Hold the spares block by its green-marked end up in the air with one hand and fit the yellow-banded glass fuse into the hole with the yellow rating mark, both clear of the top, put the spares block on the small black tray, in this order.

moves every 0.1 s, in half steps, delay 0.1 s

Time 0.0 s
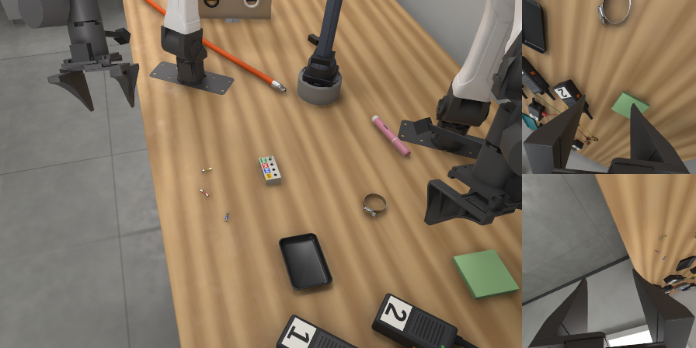C548 R431633412507583445599490497075 L575641354486593465591526532075

hold
R501502497500498500500 L494498502500502500500
R503506497499494503479 L484494508497508499469
R505516490500486504500 L462486519495518498500
R509530484499476509500 L435476531493530498500
R511540479497470510500 L416472543490538497500
R512546476497470510500 L405472547488544496500
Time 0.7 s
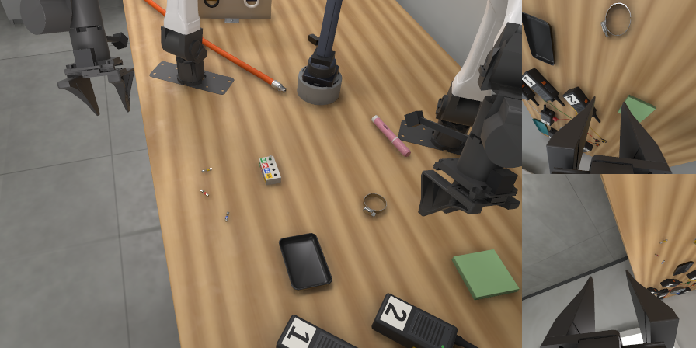C548 R431636410509583445600493506054 L568639357482592465594526520044

R509542479499474509500 L398474552485546495500
R507532485498480507500 L395478551485548495500
R503520492 L395486551487548494500
R503510497 L397496550487548494500
L395504551488548496500
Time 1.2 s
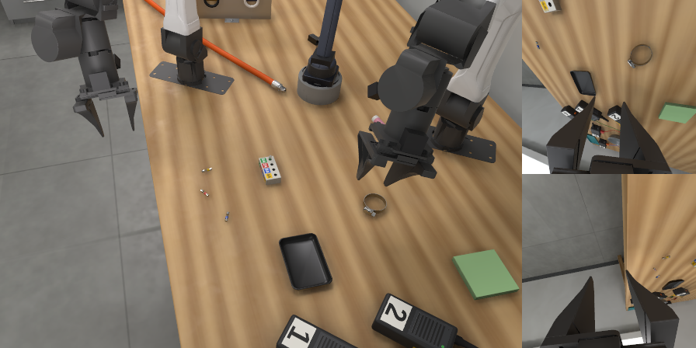C548 R433644406513583446597500524054 L543634369472589464595523481044

L393512549488548496500
L391516550486548497500
L391520552485548495500
L393524551487548494500
L390528548488548496500
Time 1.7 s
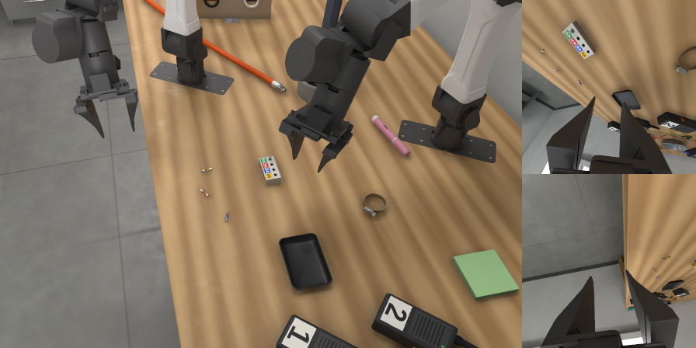C548 R433644406513583446597500524054 L517637382461587469580515443044

L403532543488542496500
L426530537490534497500
L441528531492528497500
L446528527493524498500
L435532531493528498500
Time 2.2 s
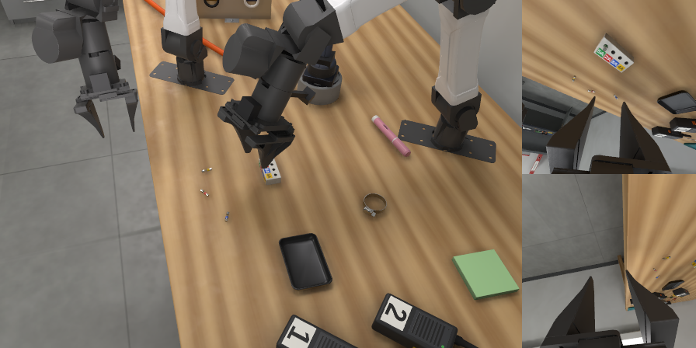C548 R433644407513583446597500524054 L496644392455586475558507419044

L422538538490534497500
L426538535490532497500
L448532526495524498500
L473520513497514499500
L485508506
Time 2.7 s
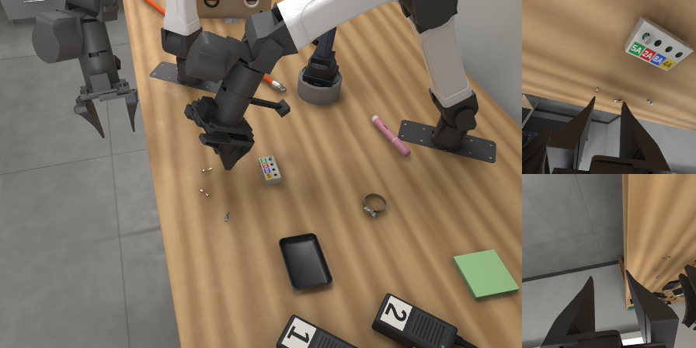C548 R433644406513583446597500524054 L481652399451585481538500407044

hold
hold
hold
L490508508501504502500
L483514513499508503478
L473522514498512505500
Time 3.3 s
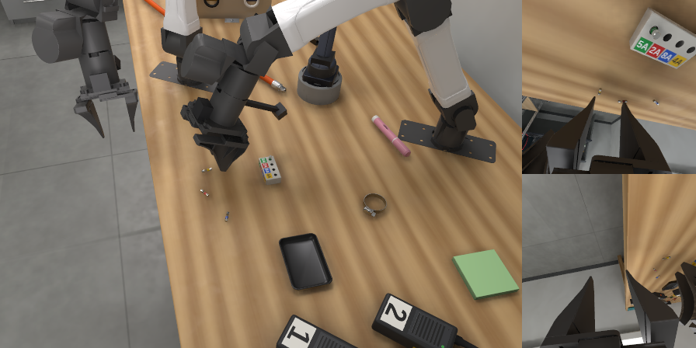C548 R433644406513583446597500524054 L479653399451585481535500406044

L470526516498514507500
L476524511498510507500
L489522506
L498516505
L500512504502502499500
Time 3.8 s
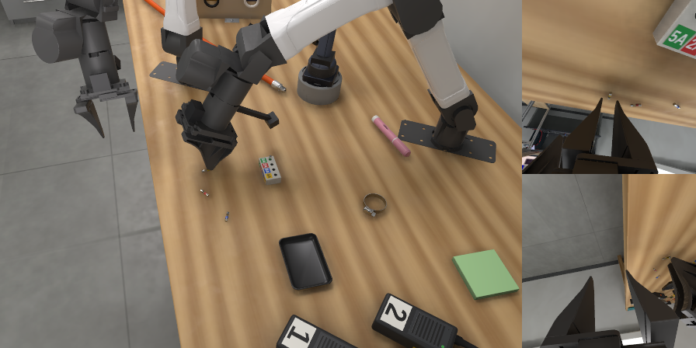C548 R433644407513583446597500524054 L474657401445582483528500404022

L500508504
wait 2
L501504502500500500500
L501500504501498502491
L503504503
L505508502500498500500
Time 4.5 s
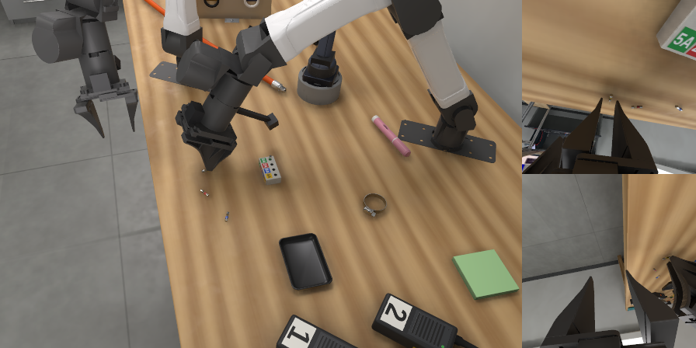C548 R433644406513583446597500524054 L474657402445582484529500404018

L503512503
L501514502500500500500
L498516501
L499516503
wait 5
L498518501500500500487
hold
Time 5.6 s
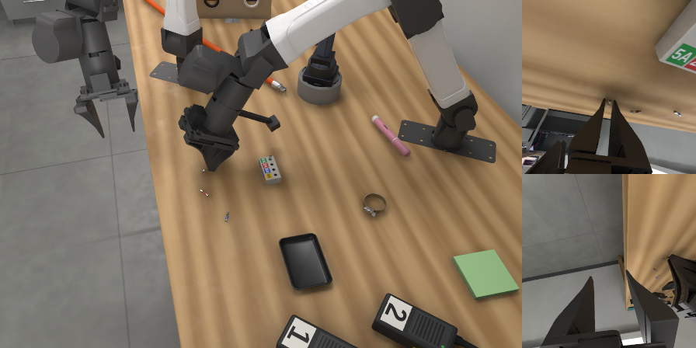C548 R433644406513583446597500524054 L475659402445582483529500404013

L499516503
hold
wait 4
L504512499501498497500
L506504498503496497500
L508486499507492495500
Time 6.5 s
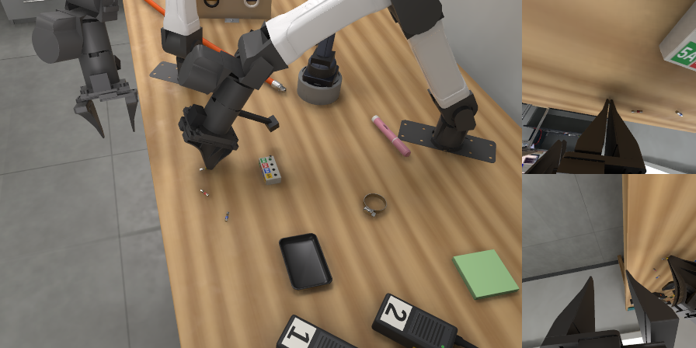C548 R433644407513583446597500524054 L474659402445582484530501405004

R504502499 L512468493513486495500
R515498499 L514452486522478496500
R528490500 L518442480528472496500
R553476503 L523440476535464495500
R575466506 L529442474540460493500
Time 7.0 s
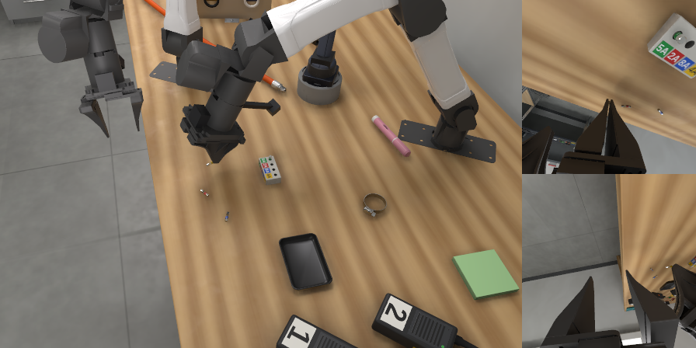C548 R437643406514583446597500524054 L478652399452587489545514412004

R598464510 L532448473544456492500
R609470512 L532452471545454494500
R614484512 L532460471547454493500
R610498514503498501500 L534466472548454490500
R606512515 L532464473547456489500
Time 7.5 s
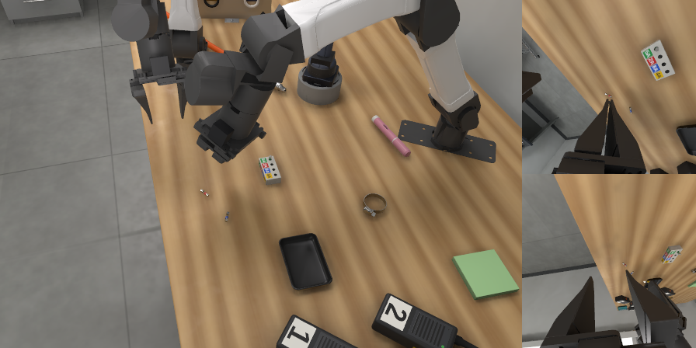C548 R463635407514583445597499524054 L486641392458591506574538445004

R609520512 L531466473547456489500
R611532509 L531468473548454490500
R612544509 L532472473548454490500
R602554508 L532472471548454490500
R590558506 L530472472548454490500
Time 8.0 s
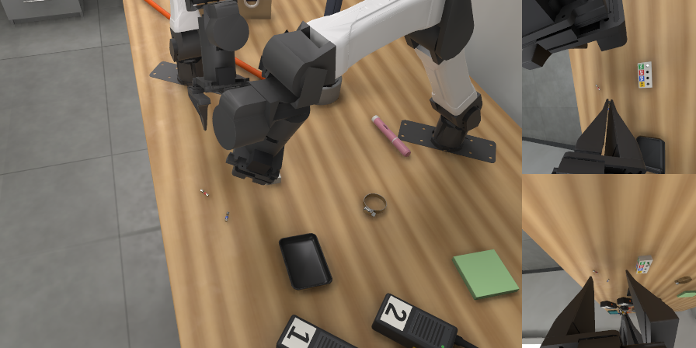C548 R490642410514583446597499524054 L494633385459587526590544494004

R563546504 L529472470548454490500
R540532504 L530476472548456490500
R521518505 L532478473547454489500
L531478473547456489500
R503506501501500502500 L529474474544458492500
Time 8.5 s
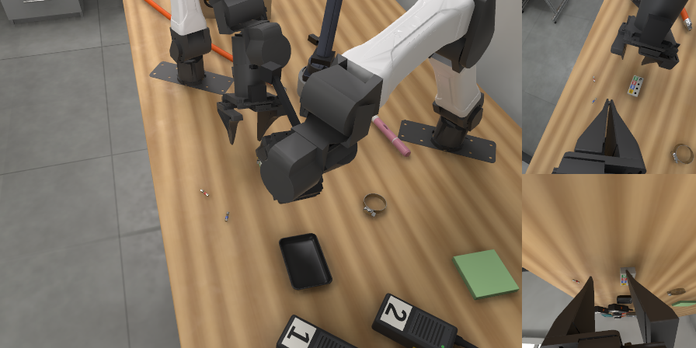C548 R502650411514583446597500525054 L501627378453578542585529544004

R500504500 L526474477538462494500
L520480484528472496500
L514486491518482497500
L507490495510490498500
hold
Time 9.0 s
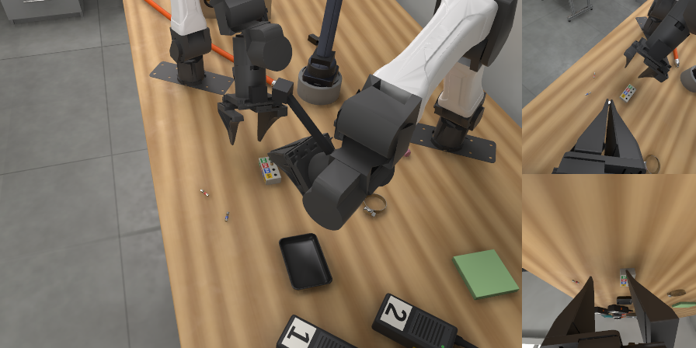C548 R502651411514583446597500525054 L506624373445569548573511568004

hold
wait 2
R509502496499502496500
R519502493495504493500
R535504485492508486500
R547506482488510481500
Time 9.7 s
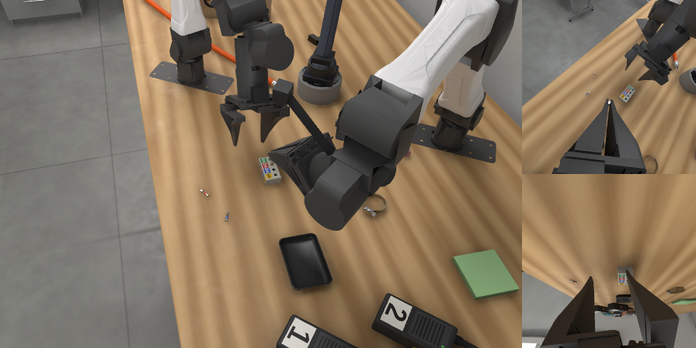C548 R505650410516581444597497523054 L506624373445569548572510568004

R541508484491510482500
R529506491493506488500
R515504494498504494500
hold
hold
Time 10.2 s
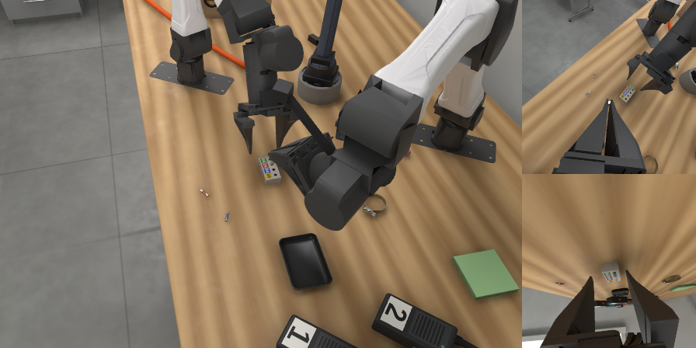C548 R512651407521576439598488518054 L506624373445569548572510568004

hold
R502506495
R503512490499500498496
R508518486501498497500
R507522485502498499500
R505520485
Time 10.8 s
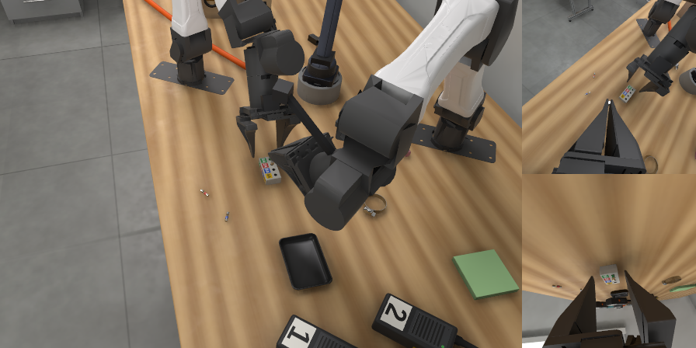C548 R513653406522576439597487518050 L506624373445569548572510568004

R505512490
R505504492
hold
hold
R502496495499500498460
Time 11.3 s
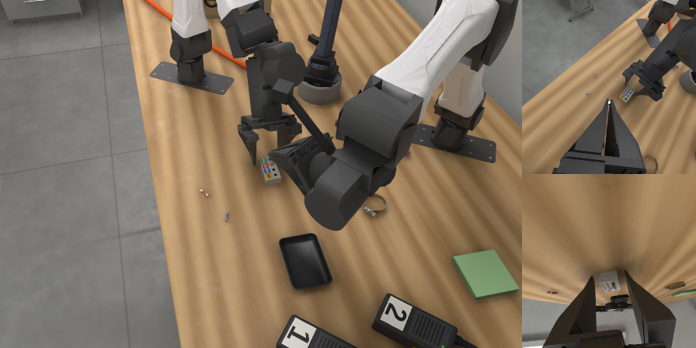C548 R513657404521577440598487518050 L506624373445569548572510568004

R502496495499500498460
R503498497497498499463
hold
R502498495499500498500
hold
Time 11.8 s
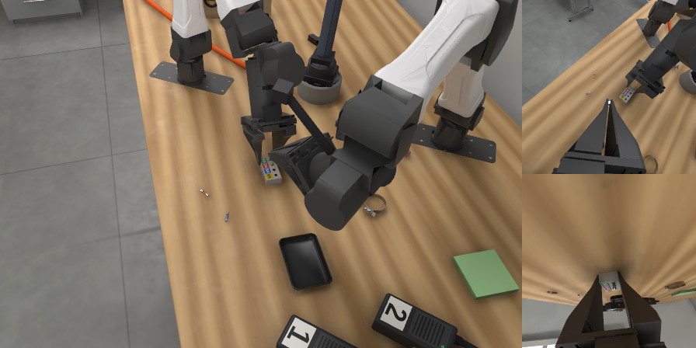C548 R513656404522577439597487519029 L506624373445569548572510568004

hold
R502488495
R503478490497504499500
R504458483497508497500
R503442475494512496500
R505432464491518493500 L504496499501500502500
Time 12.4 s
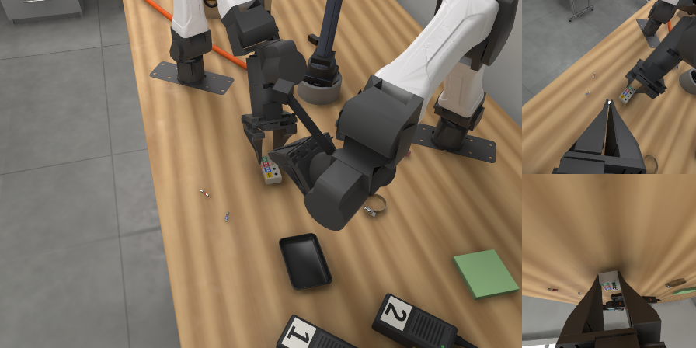C548 R513654403520577439598487516029 L506624373445569548572510568004

R503434452488526490500 L505498496500500504500
R501442442487532488500 L508504493499502509500
R499458436485536489500 L512512491498506511500
R498478434487536488500 L508518493496506512500
R499492441488532490500 L500526496498506511500
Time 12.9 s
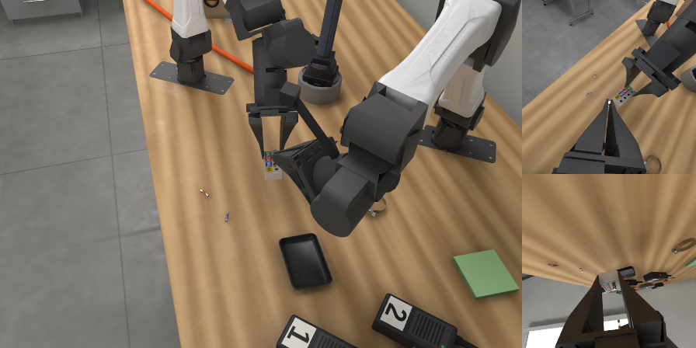C548 R514641392512570430598481497029 L507624372443566548573514567004

R501496452491524493500 L494530500
R502494467492516495500 L489530504
R502492478494510496500 L493522503
L493514505501500502500
L495508504
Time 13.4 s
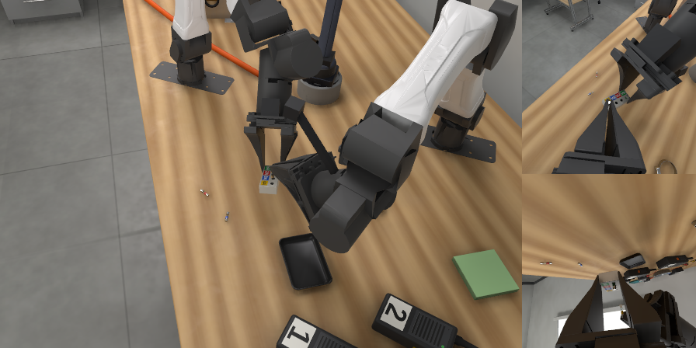C548 R513641383502566425595475481029 L506630372441564549574519565004

hold
hold
hold
hold
L499504503499500498500
L500506506496498495500
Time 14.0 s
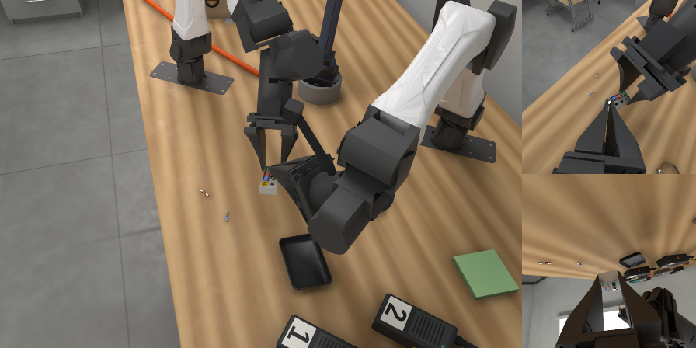C548 R514641383502566425595475481029 L506631372440564549574519565004

L503516507495498491500
L504522509494498489500
L502524506495498491500
L501522504498498494500
L502514499
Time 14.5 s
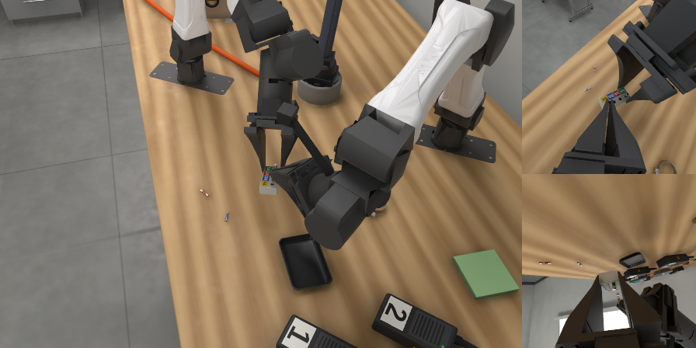C548 R514641383502566425595475481029 L506635374444569546574516565004

L502508495
hold
L502510499
L501510497497500499500
hold
hold
L501510497
hold
L502510495497500499500
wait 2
L499508498
L498508501
L498508501
L496506501
L497506503
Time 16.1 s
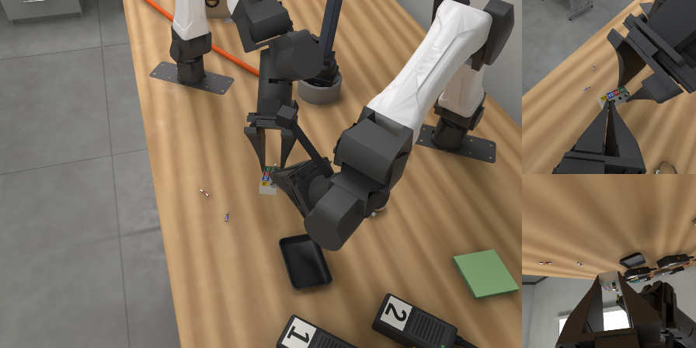C548 R514641383502566425595475481029 L506636374444569546574516566004

L497504503
hold
L498500501
L498502501
hold
L501506497
L504510494
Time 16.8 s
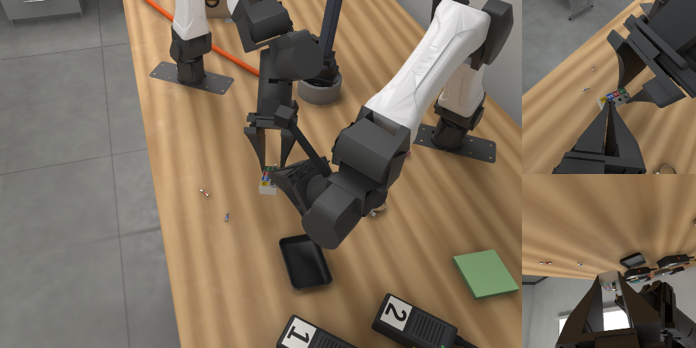C548 R514641383502566425595475481029 L506637375444569546574515566004

L504514494
L504516494
L503520492
L503522492
L504522494
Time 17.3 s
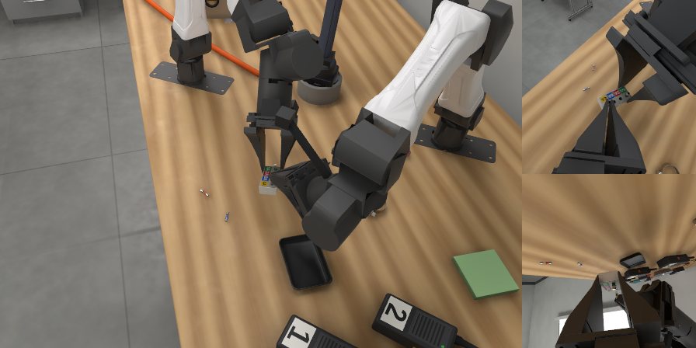C548 R514641383502566425595475481029 L506638374444569546574516565004

L504518494
hold
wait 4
L502510495
L503508497499500498514
L502506495
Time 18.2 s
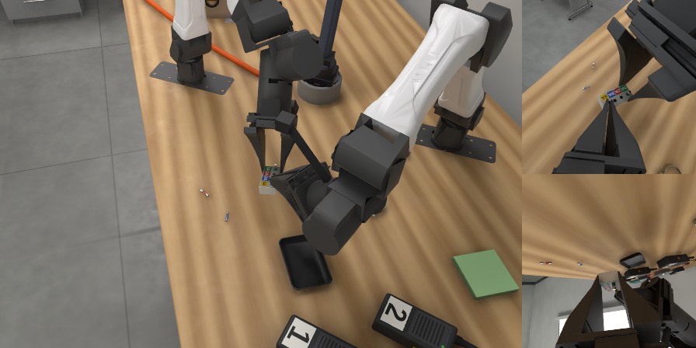C548 R514641383502566425595475481029 L506639374444569546574516565008

hold
hold
hold
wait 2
L504502494
L508496493
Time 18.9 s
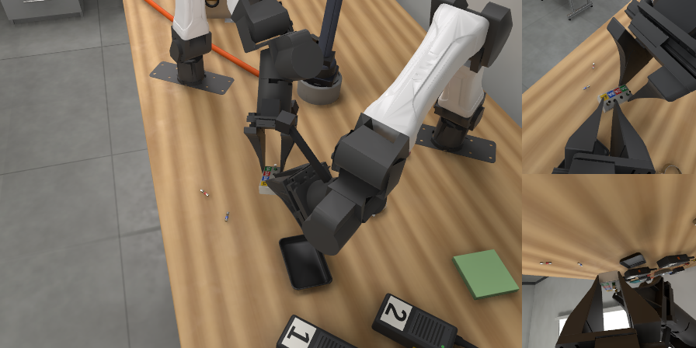C548 R514641383502566425595475481029 L506639374444569546574516565018

L513484489
R503494490 L520472484497498499500
R508490482497498499500 L527462470497494499500
R512486470500494500500 L536458460497490499532
R526482451503484503500 L550458447498484501500
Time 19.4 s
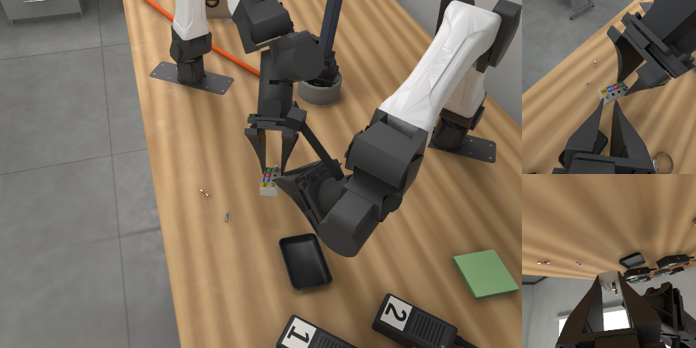C548 R514641381503566425595476482029 L511634370444570545572515567019

R536484433507476508500 L567462440498478501500
R542494420510470509500 L583472436498472501500
R545506416512466510500 L596480438498468501500
R541524422513468512500 L603490444500466500500
R538536430513470512500 L605494443500466500500
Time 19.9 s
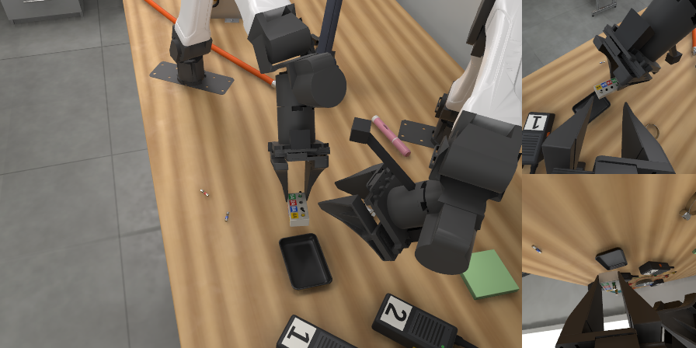C548 R524639364515572432598482504029 L530627354436570530556516581050

R526538451512478508500 L598496448500468500500
R516530468508488505500 L589496453498472501500
R505518485506494504500 L564496467499478503500
L542496480499486503500
R499500496 L522498490
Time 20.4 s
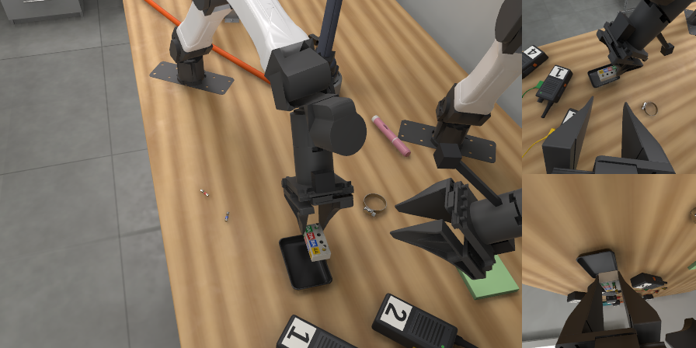C548 R529646355521577439598487516029 L551627343430570515535516592050

hold
L502496499
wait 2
R496506495
R491512493
R484520487
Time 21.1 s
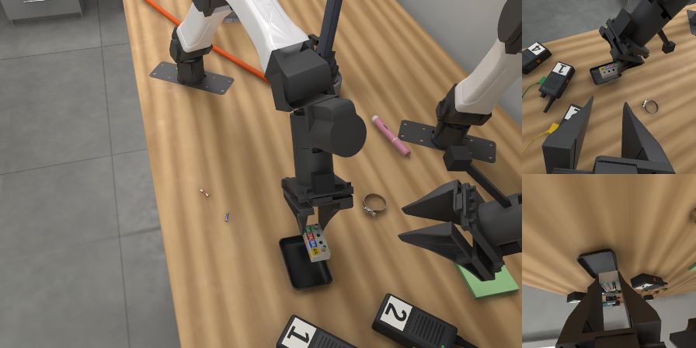C548 R529646355520577439598487516029 L553627342430570514534516593050

R479526484
R480530486
R486530492
R494528496
R499524496
